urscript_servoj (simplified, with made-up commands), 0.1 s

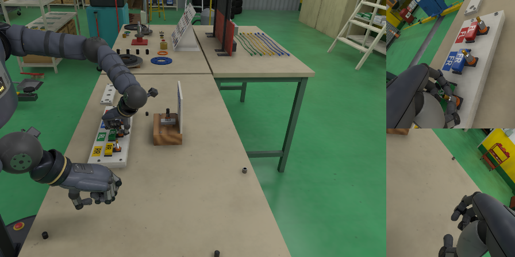R joints 95 107 -99 126 82 -47 6, 399 -419 124, 6 1 -100, 96 26 6, 15, tips 17 26 106, 17 68 108, 7 44 74, -10 40 66, -21 39 59. L joints 84 -4 -102 67 103 -115 -158, 450 5 39, -4 5 -100, 63 -77 -6, 3, tips 17 -33 106, 20 -58 108, 7 -45 63, -10 -42 56, -22 -42 51. Torso joints 655. Base. Camera 475 -926 621, 22 82 -52, 97 -24 3
right: servoj([1.6636, 1.8728, -1.7269, 2.2065, 1.4340, -0.8283, 0.1055])
right: rq_move(216)
right: set_thumb([0.017, 0.026, 0.106])
right: set_index([0.017, 0.068, 0.108])
right: set_middle([0.007, 0.044, 0.074])
right: set_ring([-0.010, 0.040, 0.066])
right: set_little([-0.021, 0.039, 0.059])
left: servoj([1.4603, -0.0615, -1.7717, 1.1685, 1.7984, -2.0130, -2.7508])
left: rq_move(247)
left: set_thumb([0.017, -0.033, 0.106])
left: set_index([0.020, -0.058, 0.108])
left: set_middle([0.007, -0.045, 0.063])
left: set_ring([-0.010, -0.042, 0.056])
left: set_little([-0.022, -0.042, 0.051])
set_torso([0.655])
set_base([0.000, 0.000, 0.0000])

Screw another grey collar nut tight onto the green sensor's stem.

right: rq_move(217)
right: set_thumb([0.017, 0.025, 0.107])
right: set_index([0.018, 0.067, 0.108])
right: set_middle([0.007, 0.043, 0.073])
left: servoj([1.4595, -0.0618, -1.7710, 1.1662, 1.7996, -2.0130, -2.7479])
left: rq_move(255)
left: set_thumb([0.017, -0.036, 0.105])
left: set_index([0.020, -0.055, 0.107])
left: set_middle([0.007, -0.044, 0.063])
left: set_ring([-0.011, -0.042, 0.056])
left: set_little([-0.021, -0.041, 0.052])
set_base([0.000, 0.000, -0.0001])
